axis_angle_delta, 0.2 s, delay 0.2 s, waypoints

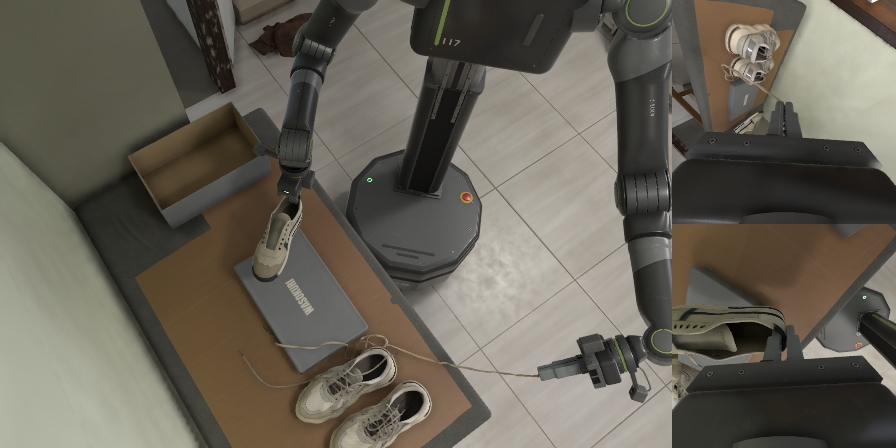R 342 -350 146, 10 -3 -99, -99 13 -10, 7. L 685 223 311, 35 -84 -42, 60 -14 78, 2. Camera 902 -157 1381, -38 -6 -92, -19 98 2

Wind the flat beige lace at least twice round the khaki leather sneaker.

right position: 4.3 3.9 4.0; rotation: -0.09 -0.23 0.97 21.2; gripper: 0.0
left position: -0.1 0.1 0.0; rotation: -0.82 -0.29 0.49 0.6; gripper: 0.0
